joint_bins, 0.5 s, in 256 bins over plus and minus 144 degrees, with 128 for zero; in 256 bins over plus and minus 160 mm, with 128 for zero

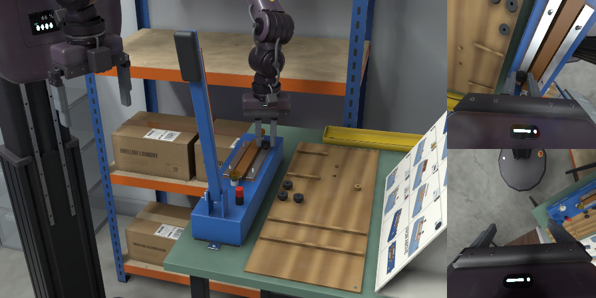R joints 151 12 -120 139 -37 31 -145, 268 -32 325, 0 0 -100, 0 100 0, 110. L joints 47 99 -88 120 -50 -14 -118, 251 425 87, 0 0 -100, -70 -71 0, 23. Torso joints 835. Base. Camera 1037 -448 676, -65 60 -46, 69 72 -3

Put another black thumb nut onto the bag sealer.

128 128 128 128 128 128 128 255 128 128 128 128 128 128 128 78 128 128 128 128
